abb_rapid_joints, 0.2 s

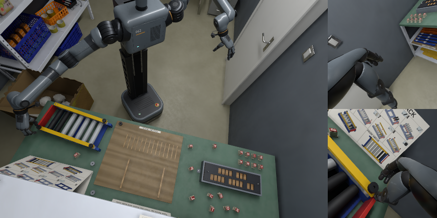R joints -21 56 46 52 73 -55 -34, 185 -857 108, 1 0 -100, 82 -57 0, 32, tips 17 22 124, 26 71 124, 6 71 125, -13 40 66. L joints 86 138 -95 128 -100 49 -139, 398 441 324, 0 0 -100, -90 -43 0, 96, tips 17 13 122, 29 -106 123, 6 -107 125, -18 -107 121. Torso joints 799. Base. Camera 856 -433 1178, -32 30 -90, 54 84 9
T_ROB_R: MoveAbsJ [-21.3,56.4,46.2,51.8,73.2,-55.0,-34.2], vmax, fine, tool0;
T_ROB_R: g_MoveTo 32.2;
T_ROB_R: Set_thumb [16.7,22.1,123.7];
T_ROB_R: Set_index [25.7,70.7,124.5];
T_ROB_R: Set_middle [5.6,70.9,124.6];
T_ROB_R: Set_ring [-13.1,39.8,66.5];
T_ROB_L: MoveAbsJ [86.3,138.0,-95.5,128.2,-100.2,49.5,-138.9], vmax, fine, tool0;
T_ROB_L: g_MoveTo 96.0;
T_ROB_L: Set_thumb [16.9,12.7,122.0];
T_ROB_L: Set_index [29.1,-106.0,123.5];
T_ROB_L: Set_middle [5.6,-106.9,124.6];
T_ROB_L: Set_ring [-18.0,-107.0,121.0];
Set_torso [799.1];
Set_base [0.0,0.0,0.0];

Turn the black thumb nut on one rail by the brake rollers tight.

T_ROB_R: MoveAbsJ [-24.8,52.8,45.9,61.4,69.9,-54.4,-27.4], vmax, fine, tool0;
T_ROB_R: g_MoveTo 32.0;
T_ROB_R: Set_thumb [17.1,22.5,123.6];
T_ROB_R: Set_index [25.7,71.3,124.1];
T_ROB_R: Set_middle [5.6,71.5,124.5];
T_ROB_R: Set_ring [-13.3,39.9,65.9];
T_ROB_L: MoveAbsJ [86.2,138.5,-95.6,128.3,-99.9,49.2,-139.5], vmax, fine, tool0;
Set_base [0.1,0.0,-0.1];
